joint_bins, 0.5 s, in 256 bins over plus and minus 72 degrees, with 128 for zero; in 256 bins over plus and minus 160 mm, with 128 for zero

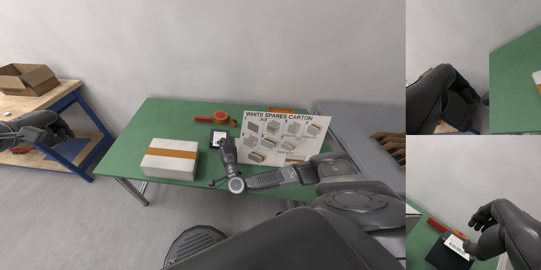R joints 33 54 -91 115 122 85 -64, 431 -250 140, 81 -15 -57, 56 -11 82, 28, tips 15 26 125, 21 68 125, 4 68 125, -12 69 121, -27 71 109. L joints 84 74 -72 127 56 -62 50, 467 266 380, 30 -4 -95, -94 16 -31, 0, tips 21 -44 80, 17 -47 124, 6 -44 74, -10 -40 66, -22 -39 59. Torso joints 380. Base. Head -20 48. Camera 66 -27 691, 63 -23 -74, -34 -94 0

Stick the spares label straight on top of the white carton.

127 129 129 127 128 128 130 73 128 128 128 128 128 128 128 128 128 128 128 128 128 128 128 128 128 128 128 128 128 128 0 128 128 128 128 128 128 128 128 128 128 128 128 128 128 128 128 128 128 128 127 128
